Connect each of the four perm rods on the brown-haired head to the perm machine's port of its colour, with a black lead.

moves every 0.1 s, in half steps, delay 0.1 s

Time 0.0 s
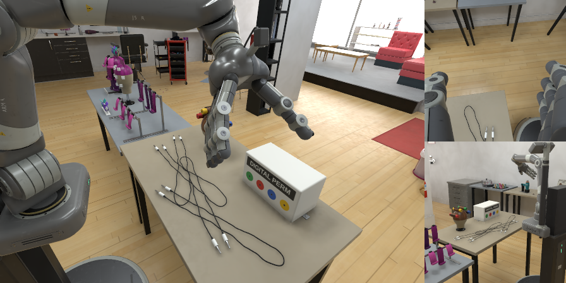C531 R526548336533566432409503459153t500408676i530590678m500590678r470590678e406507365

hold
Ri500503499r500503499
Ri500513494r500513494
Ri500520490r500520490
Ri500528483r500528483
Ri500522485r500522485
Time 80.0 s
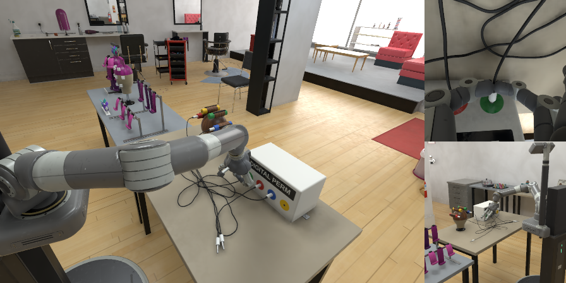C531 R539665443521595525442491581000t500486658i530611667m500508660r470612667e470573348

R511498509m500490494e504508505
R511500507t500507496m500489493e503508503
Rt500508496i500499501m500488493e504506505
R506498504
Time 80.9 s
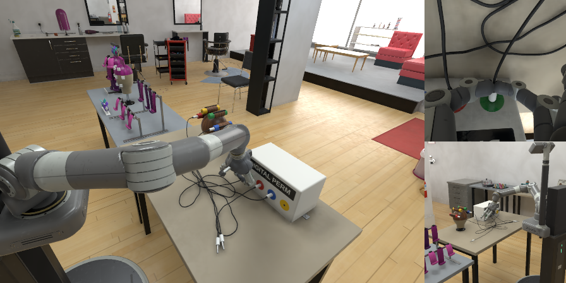C531 R541665444521595525442492581000t500486658i530609669m500508660r470609668e471575349

R514498510t500511494i500498501m500483490r500497502
Rm500482489r500499500
Rt500512493i500497502m500482488
Rm500481488r500498501
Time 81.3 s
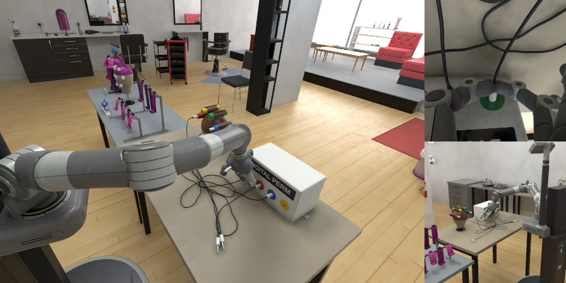C531 R542665444521595525443491581000t500486658i530607670m500508660r470607670e471575350

hold
Rt500513492i500498501m500480486r500496502
R506498504
R501498502t500514492i500497502m500478486r500497502
R497498499
R496498499t500515491i500497502m500477484r500497501
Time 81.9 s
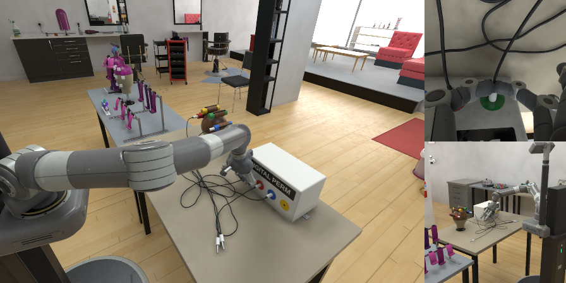C531 R542665444521594525442492581000t500486658i530604672m500508660r470604672e471575350

Rt500516490i500497502m500476483r500497502
Rt500515490i500496502m500478484r500495502
Rt500517489i500496502m500475482r500495502
Rm500474481r500496502
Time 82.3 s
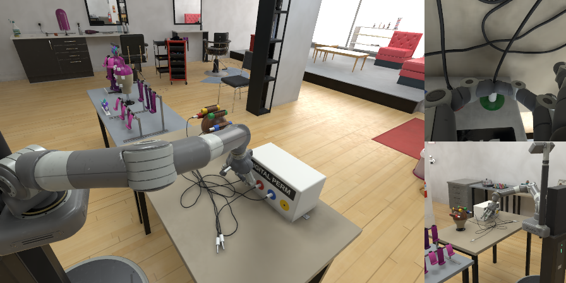C531 R542665444521594525442492581000t500487658i530601674m500507660r470600674e471574349

hold
Rt500511492i500506497m500482487r500507497
R500498500t500500497i500516490m500499495r500517490
Rt500492500i500521486m500511499r500522486
Rt500491501i500519486m500513500r500519487
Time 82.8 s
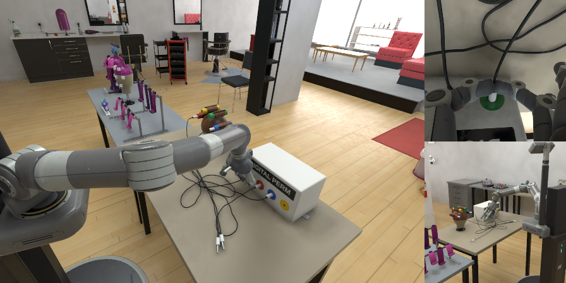C531 R542665444521594525442492581000t500486658i530604672m500507660r470603672e471574349

Rt500491501i500513490m500513502r500513490
Rt500496500m500506501r500507494
Rm500501500
Ri500501499
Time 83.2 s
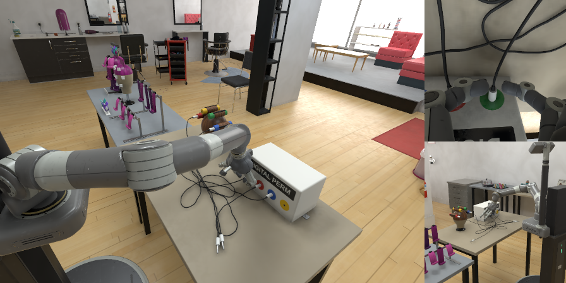C531 R542665444521594525442492581020t500478658i530623658m500520660r470623658e471574349

hold
hold
R502500499
hold
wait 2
